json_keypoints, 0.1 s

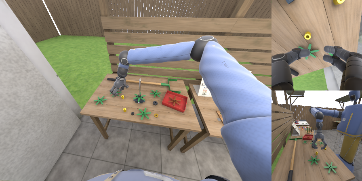R 738 178 98, 9 28 -95, -80 59 10, 38, tips 0 -31 159, 15 30 160, -15 30 160. Base. Head 1 43. Camera 140 -1 687, 73 2 -69, 2 -100 0
{"arm": {"points": [727.8, 144.1, 212.6, 761.4, 161.1, 95.0, 714.7, 195.4, 101.0], "thumb": [0.0, -30.9, 158.7], "index": [15.2, 29.7, 160.2], "middle": [-15.2, 30.0, 160.3]}, "base": [0.0, 0.0, 0.000], "head": [0.022, 0.750]}

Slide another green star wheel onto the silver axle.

{"arm": {"points": [771.4, 173.3, 202.1, 806.9, 190.1, 85.0, 760.5, 225.1, 90.5], "thumb": [0.0, -31.1, 158.7], "index": [15.2, 29.8, 160.1], "middle": [-15.2, 30.1, 160.2]}, "base": [0.1, -0.1, -0.001], "head": [0.020, 0.751]}
